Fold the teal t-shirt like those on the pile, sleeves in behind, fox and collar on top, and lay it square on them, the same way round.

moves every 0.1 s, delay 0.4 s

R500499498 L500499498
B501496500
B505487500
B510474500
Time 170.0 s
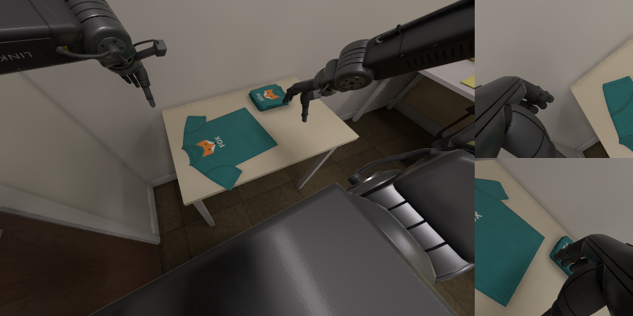C557 R546590357500600500455500589081t513490603i518589604m503590605r489590602l476588586e597500291 L440570350500600500545500411081t513510603i518411604m503410605r489410602l476412586e406517267

B515461500
L504501504 B518451500
B520444500
B521442500
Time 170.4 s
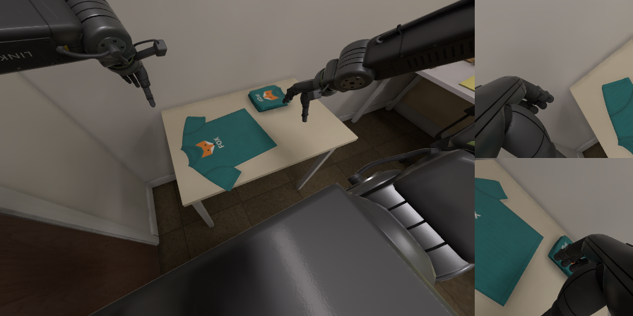C557 R547589357500600500455500589081t513490603i518589604m503590605r489590602l476588586e597500291 L441570350500600500545500411081t513510603i518411604m503410605r489410602l476412586e406517268

B521443500
B520448500
B517455500
B513465500
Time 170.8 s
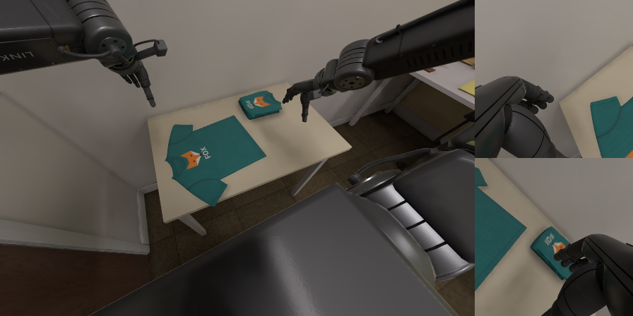C557 R547590356500600499455500589081t513490603i518589604m503590605r489590602l476588586e594500288 L441570350500600500545500411081t513510603i518411604m503410605r489410602l476412586e404517265

B508478499
hold
R497498496
hold
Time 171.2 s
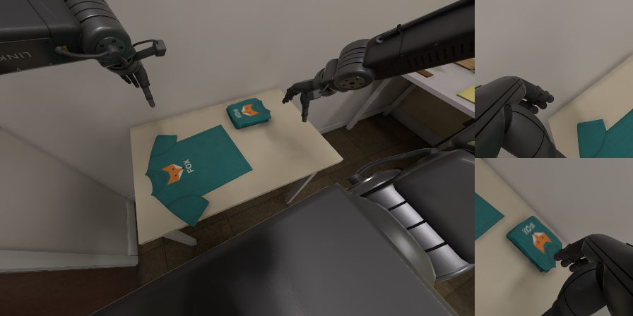C557 R546590356500600499455500589081t513490603i518589604m503590605r489590602l476588586e594500288 L440570350500600499545500411081t513510603i518411604m503410605r489410602l476412586e404517265

hold
hold
hold
hold
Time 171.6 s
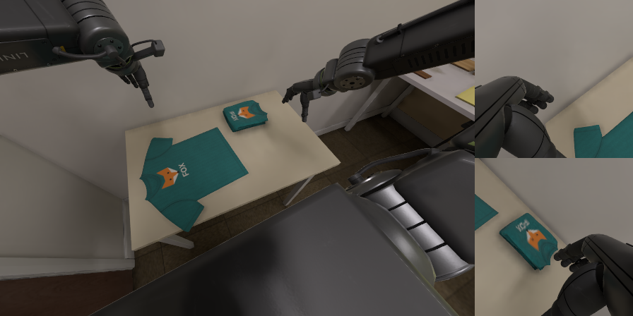C557 R546589356500600500455500589081t513490603i518589604m503590605r489590602l476588586e596500290 L440570349500600500545500411081t513510603i518411604m503410605r489410602l476412586e405517267

hold
hold
L501500498500500498500
L508503499500498493500
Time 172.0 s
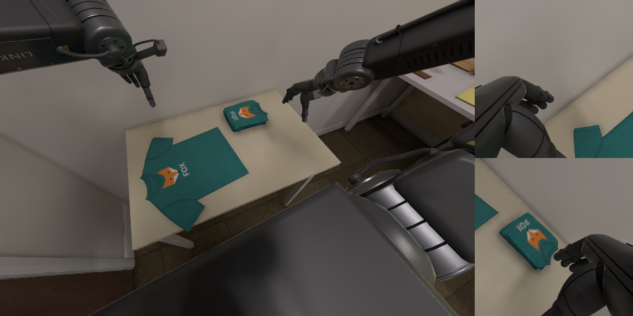C557 R546590356500600499455500589081t513490603i518589604m503590605r489590602l476588586e596500291 L440570350500600499545500411081t513510603i518411604m503410605r489410602l476412586e406517267

L518508498500494483500e498506502
L529512497499489470500e495510502
L542512495498483456500e492513501
L553509495495476442500e489518501
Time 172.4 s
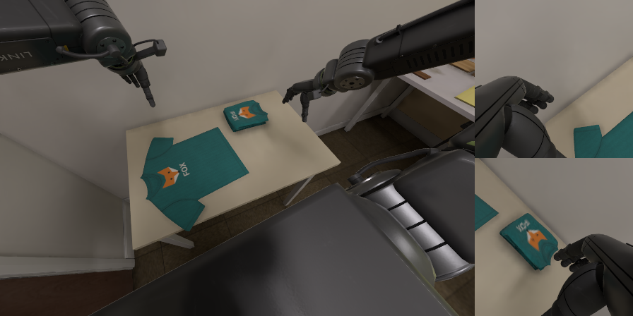C557 R547590357500600500455500589081t513490603i518589604m503590605r489590602l476588586e597500291 L441570350500600500545500411081t513510603i518411604m503410605r489410602l476412586e406517268

L562501496490467428500e487523501
L564488500483458416500e485528500
L557474505475449406500e483532499
L542461514465442398500e481536497
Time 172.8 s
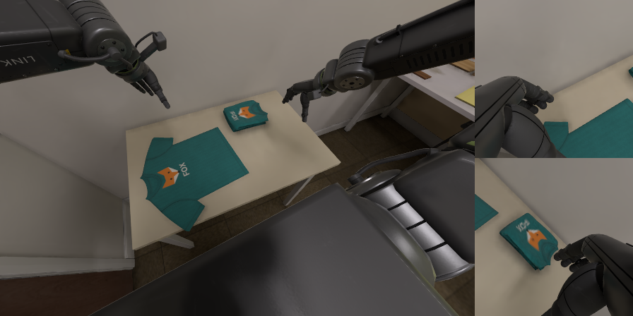C557 R547590356500600500455500589081t513490603i518589604m503590605r489590602l476588586e597500291 L451574349531595501552483416081t513510603i518411604m503410605r489410602l476412586e405519268

L518454525455436390500e480539495
L488457536445432383500
L455470543437430378500
L426493544432431375500
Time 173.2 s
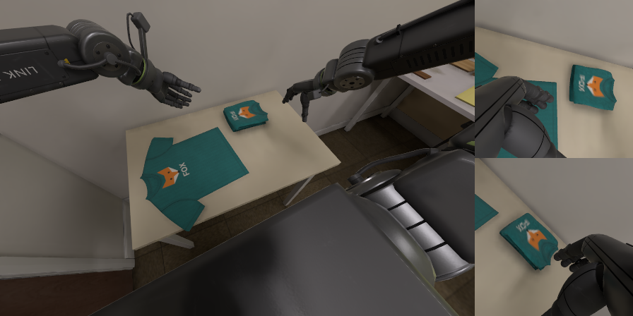C557 R547590356500600500455500589081t513490603i518589604m503590605r489590602l476588586e596500291 L472569350590541517543427447081t513510603i518411604m503410605r489410602l476412586e401526268

L406521538432431373500
L396551526434431375500e483547484
L396577509438431379500e485544482
L405596489443430386500e487540481
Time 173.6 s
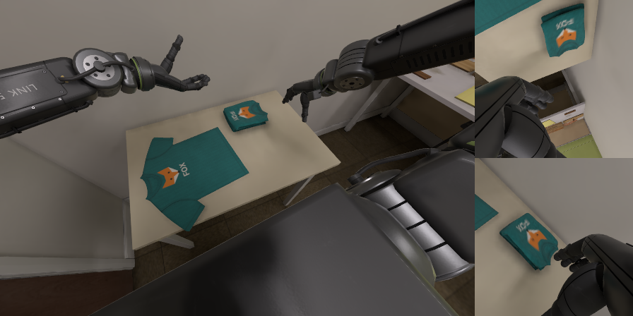C557 R547590356500600500455500589081t513490603i518589604m503590605r489590602l476588586e597500291 L469554363553467578449414498081t513510603i518411604m503410605r489410602l476412586e395537266

L416608470450428398500e489537481
L427613453454427413500e490535479
L439609440458429430500e493532482
L454598434461435445500e494527482
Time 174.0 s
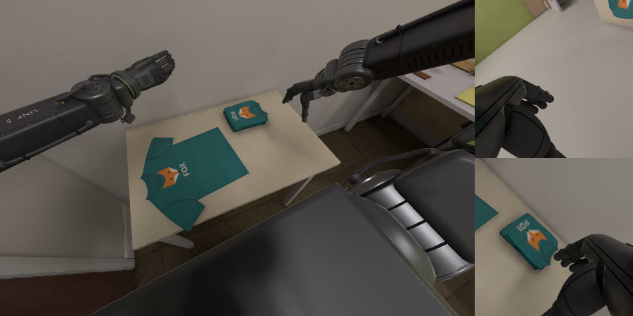C557 R547590356500600500455500589081t513490603i518589604m503590605r489590602l476588586e597500291 L440566373474513596404505473081t513510603i518411604m503410605r489410602l476412586e390551262

L467581434466443459500
L479563441472454470500
L487544454479466480500
L493527469486479488500
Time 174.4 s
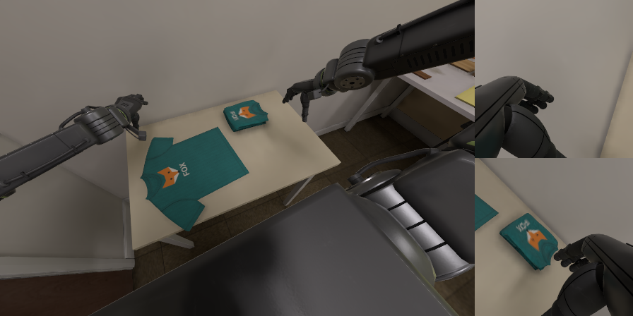C557 R547590356500600500455500589081t513490603i518589604m503590605r489590602l476588586e597500291 L414605358475590537492536407081t513510603i518411604m503410605r489410602l476412586e387562255

hold
L498506492496495498500
hold
hold
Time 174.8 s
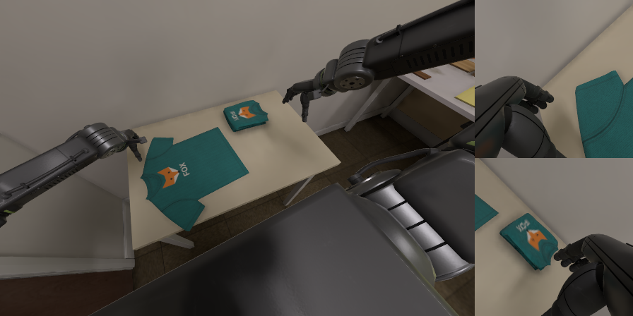C557 R547590357500600500455500589081t513490603i518589604m503590605r489590602l476588586e597500291 L409623342496600505541506409081t513510603i518411604m503410605r489410602l476412586e385568251

hold
hold
hold
hold
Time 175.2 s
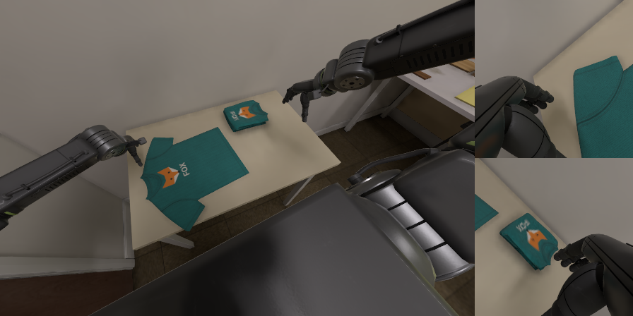C557 R547590357500600500455500589081t513490603i518589604m503590605r489590602l476588586e597500291 L408627337501600498550497413081t513510603i518411604m503410605r489410602l476412586e385569250

L500498498
hold
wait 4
R503500501500501501500
R507501505501503502500e510511500
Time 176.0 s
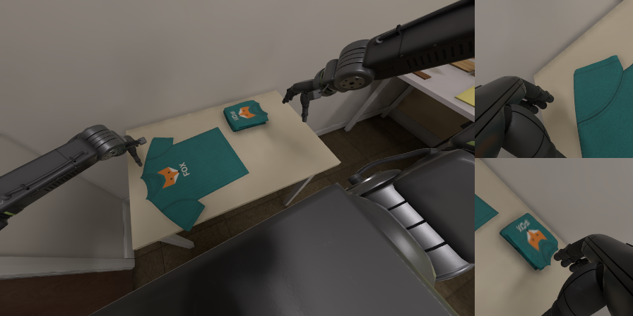C557 R547590357500600500455500589081t513490603i518589604m503590605r489590602l476588586e597500291 L408627337501600497550497413081t513510603i518411604m503410605r489410602l476412586e385569250

R514504510501506504500e520521500
R519508515501510507500e530534499
R524515519501512509500e535547501 L501499499
R524525522500514511500e539561503
R518536524498514512500e537575509
R507547524495513512500e531586516
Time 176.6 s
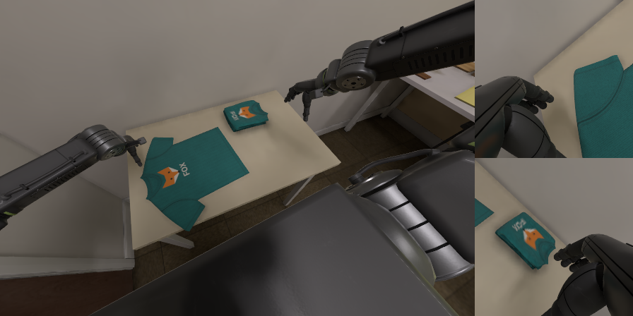C557 R548590358498600500458499591081t513490603i518589604m503590605r489590602l476588586e599502291 L408627337501600497550497413081t513510603i518411604m503410605r489410602l476412586e385569250

R490557524493511511500e519596527
R469564523492507510500e505600537
R446566522491502507500e488600546
R424563520491497504500e468593555
